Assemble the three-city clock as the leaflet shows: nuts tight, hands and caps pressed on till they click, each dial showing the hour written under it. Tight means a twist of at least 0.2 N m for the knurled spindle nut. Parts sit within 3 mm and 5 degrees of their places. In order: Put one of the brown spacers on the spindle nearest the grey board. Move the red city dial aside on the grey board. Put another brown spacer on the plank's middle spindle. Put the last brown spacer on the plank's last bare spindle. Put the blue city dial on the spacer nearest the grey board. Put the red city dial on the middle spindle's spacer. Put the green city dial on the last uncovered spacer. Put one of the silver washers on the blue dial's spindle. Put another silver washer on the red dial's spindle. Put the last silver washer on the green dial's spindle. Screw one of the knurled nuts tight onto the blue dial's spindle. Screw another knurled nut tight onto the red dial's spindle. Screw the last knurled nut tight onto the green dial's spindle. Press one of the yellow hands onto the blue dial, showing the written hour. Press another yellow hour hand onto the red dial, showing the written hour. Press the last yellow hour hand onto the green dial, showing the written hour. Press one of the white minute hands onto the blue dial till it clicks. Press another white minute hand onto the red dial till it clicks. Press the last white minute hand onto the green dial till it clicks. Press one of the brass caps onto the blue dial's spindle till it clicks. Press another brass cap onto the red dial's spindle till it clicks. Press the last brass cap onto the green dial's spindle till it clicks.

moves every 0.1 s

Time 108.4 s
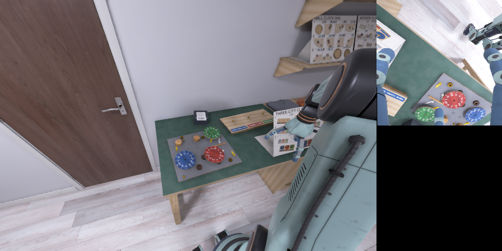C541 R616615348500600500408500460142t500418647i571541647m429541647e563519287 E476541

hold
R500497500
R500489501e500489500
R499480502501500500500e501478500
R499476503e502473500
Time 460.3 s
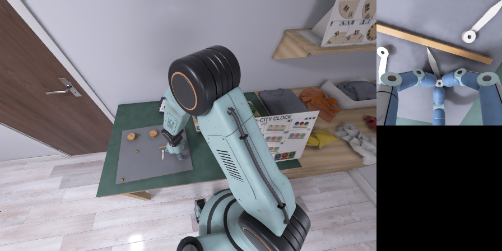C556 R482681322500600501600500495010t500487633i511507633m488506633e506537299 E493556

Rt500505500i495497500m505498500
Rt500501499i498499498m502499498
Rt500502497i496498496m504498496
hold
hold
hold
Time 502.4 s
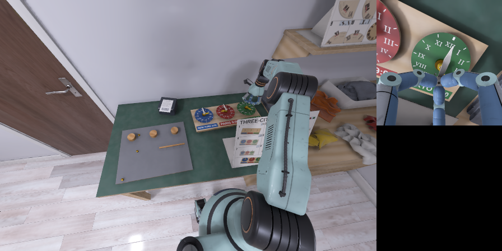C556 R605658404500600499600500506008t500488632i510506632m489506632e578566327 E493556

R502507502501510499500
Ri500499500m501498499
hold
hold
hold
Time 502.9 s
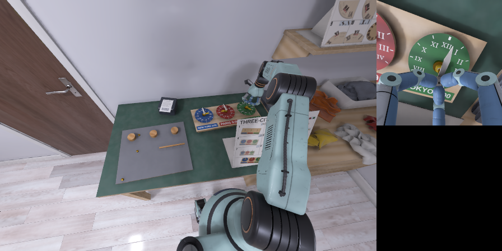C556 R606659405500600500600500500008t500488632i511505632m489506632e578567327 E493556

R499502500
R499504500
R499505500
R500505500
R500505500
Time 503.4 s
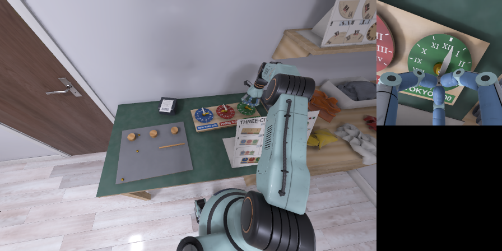C556 R606661405500600500600500500008t500488632i511505632m489506632e578568328 E493556

R500505501
R500505501
R500505500
R500505500
R500506500
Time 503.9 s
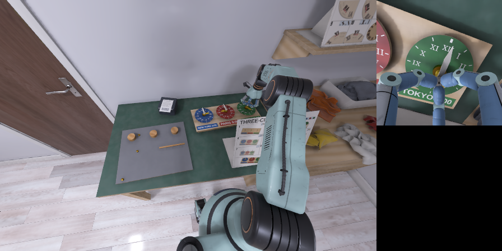C556 R606664405500600500600500500008t500488632i511505632m489506632e578570328 E493556

R500506500
R500506499
R500508499
R500500500
Rt500502499i498501500
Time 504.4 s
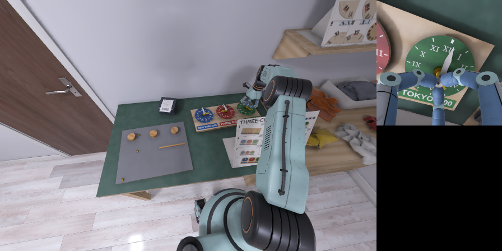C556 R605664405500600500600500500009t500487632i512505632m488505632e578570328 E493556

hold
hold
hold
hold
hold
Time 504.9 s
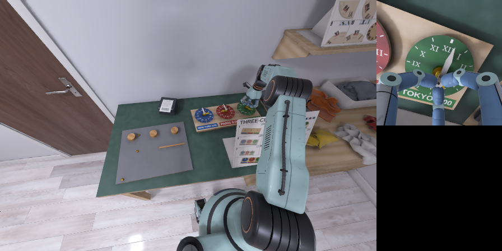C556 R605664405500600500600500500009t500488632i511506632m488505632e578570328 E493556

R500502500
R500504500
R500504500i498499499m503500499
R500503500
R500500500m503499499
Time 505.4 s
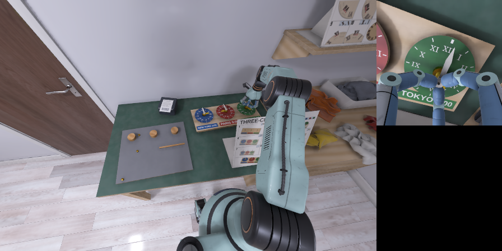C556 R605666405500600500600500500009t500488631i511506632m489506632e579571329 E493556

Rt500501500
hold
hold
hold
hold
R500501500
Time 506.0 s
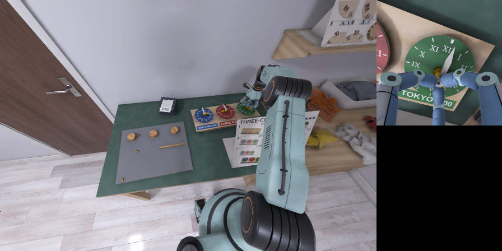C556 R605665405500600500600500500009t500488632i511506632m489506632e579571328 E493556

R500502500
R500503500m503499498
hold
R500504500i497499498
hold
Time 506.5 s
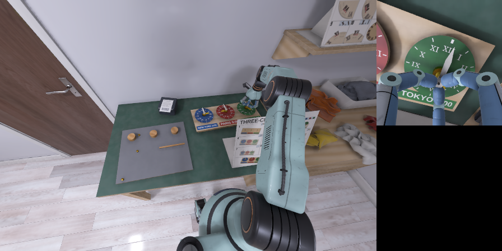C556 R605666405500600500600500500009t500488631i511506632m489506632e579571329 E493556

R500503500
R501501500
R501502500
R500501499
R499500500
R500501500
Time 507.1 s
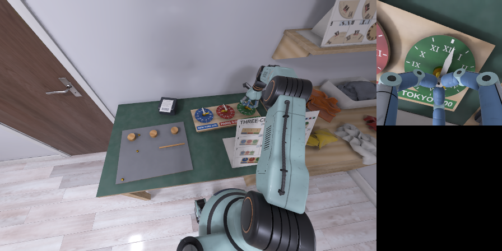C556 R605666405500600500600500500009t500488632i511506632m489506632e578570328 E493556

R500503500
hold
R499503499
R499503500
R500502501
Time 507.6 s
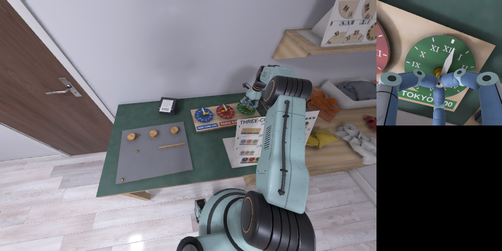C556 R605666405500600500600500500009t500488631i511506632m489506632e578570328 E493556

hold
R499501502
R500500502
R501501501i498498499m504499498
R501502502
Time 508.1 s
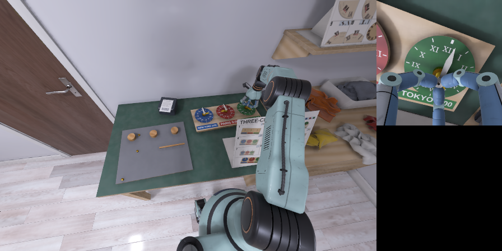C556 R605666405500600500600500500009t500488632i511506632m488506632e579571329 E493556

hold
R501503501500501500500
hold
R501504500
hold
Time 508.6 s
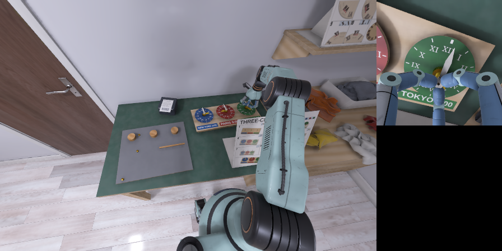C556 R606666405500600500600500499009t500488631i511505632m488506632e579571329 E493556

hold
R500504500
hold
hold
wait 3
R501503501
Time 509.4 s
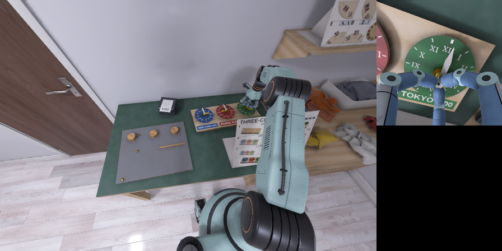C556 R605666405500600500600500499009t500488631i511505632m489506632e579571329 E493556

hold
R502502500
R502501500i498500500m505498498
R502501500
R502500499
